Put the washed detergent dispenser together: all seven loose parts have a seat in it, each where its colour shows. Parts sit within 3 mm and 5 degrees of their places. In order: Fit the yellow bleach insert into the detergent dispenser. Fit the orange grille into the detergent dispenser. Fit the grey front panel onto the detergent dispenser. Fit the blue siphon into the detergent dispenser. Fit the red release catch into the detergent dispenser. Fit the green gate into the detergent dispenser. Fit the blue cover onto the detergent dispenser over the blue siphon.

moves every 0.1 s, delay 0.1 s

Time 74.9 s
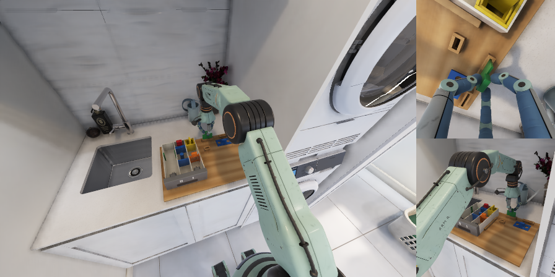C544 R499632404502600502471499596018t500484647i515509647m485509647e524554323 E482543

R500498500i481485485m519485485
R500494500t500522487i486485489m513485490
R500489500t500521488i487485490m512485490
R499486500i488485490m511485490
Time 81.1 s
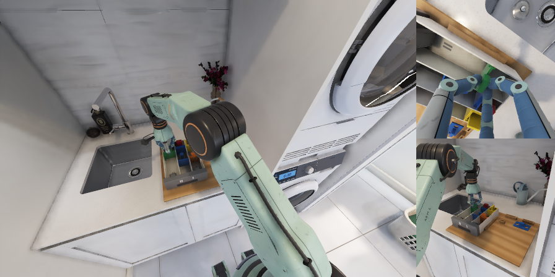C544 R450630368503600497468504595006t500485646i506507643m494507643e503548306 E482543

R501504500
hold
R500502500
hold
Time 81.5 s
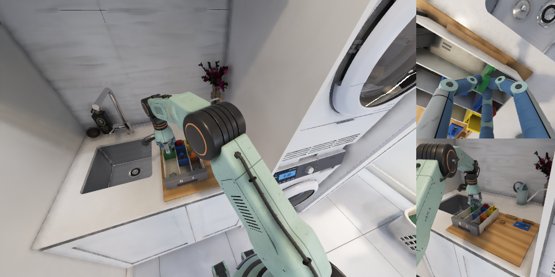C544 R450631368503600497468503595006t500485646i506507643m494507643e503548306 E482543

hold
R500501500t500511494i492492494m508492494
R500500500t500499500i499500500m501500500
R500499500t500498500i502501500m498501500
R500498500t500496500i504502500m497502500
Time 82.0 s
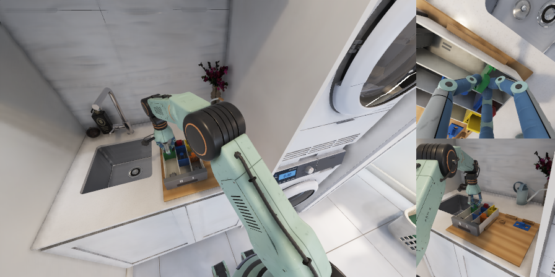C544 R450631368503600497468504595010t500483647i507508644m493508644e503548306 E482543

R500493500t500491500i510505501m490505501
R502488501t500481499i520509502m481508502
R511483505t500485500i519508503m482507503
R522480510t500492500i514505502m486505502
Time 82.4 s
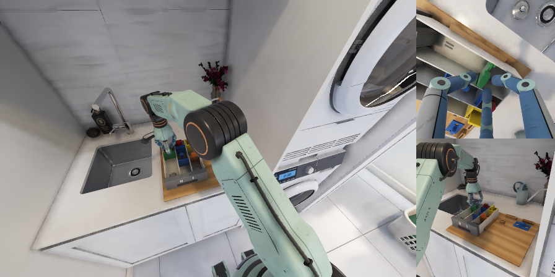C544 R451628368503600497468504595035t500470647i519514645m482513645e503547306 E482543

R536482516500501500500
R546488521501501500500
R550493523501501501500
R551496522
